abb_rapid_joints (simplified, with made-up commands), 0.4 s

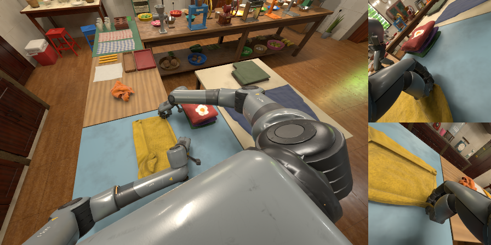R joints 46 46 -66 78 90 -38 -38, 606 -150 16, 0 0 -100, 44 90 0, 0, tips 18 44 119, 25 59 123, 6 60 122, -14 60 121. L joints 30 16 -88 100 -4 -64 65, 336 -160 16, 0 -1 -100, -78 62 0, 0, tips 17 -49 117, 25 -58 122, 6 -59 122, -14 -61 121. Torso joints 706. Base. Camera 112 -32 688, 49 -25 -83, -46 -89 0
T_ROB_R: MoveAbsJ [45.8,46.2,-66.1,77.8,89.7,-37.6,-38.2], v10, fine, tool0;
T_ROB_R: g_MoveTo 0.0;
T_ROB_R: Set_thumb [17.7,44.0,118.8];
T_ROB_R: Set_index [24.6,59.0,123.1];
T_ROB_R: Set_middle [5.6,59.8,122.5];
T_ROB_R: Set_ring [-13.7,60.1,120.9];
T_ROB_L: MoveAbsJ [29.7,16.3,-88.3,100.3,-4.3,-64.0,65.4], v10, fine, tool0;
T_ROB_L: g_MoveTo 0.0;
T_ROB_L: Set_thumb [17.4,-49.3,117.0];
T_ROB_L: Set_index [24.5,-58.0,122.5];
T_ROB_L: Set_middle [5.6,-58.7,122.1];
T_ROB_L: Set_ring [-13.8,-60.9,121.4];
Set_torso [705.5];
Set_base [0.0,0.0,0.0];

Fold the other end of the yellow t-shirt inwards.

T_ROB_R: MoveAbsJ [46.1,45.8,-66.2,77.4,89.5,-37.7,-37.9], v10, fine, tool0;
T_ROB_R: Set_thumb [20.6,62.1,110.9];
T_ROB_R: Set_index [23.6,43.0,117.2];
T_ROB_R: Set_middle [5.6,52.7,120.5];
T_ROB_R: Set_ring [-13.7,56.1,120.9];
T_ROB_L: MoveAbsJ [29.5,16.7,-88.3,100.6,-4.5,-64.1,65.5], v10, fine, tool0;
T_ROB_L: Set_thumb [20.4,-61.3,111.0];
T_ROB_L: Set_index [23.6,-45.0,117.5];
T_ROB_L: Set_middle [5.6,-52.7,120.1];
T_ROB_L: Set_ring [-13.7,-56.0,121.4];
Set_base [0.1,0.0,0.0];
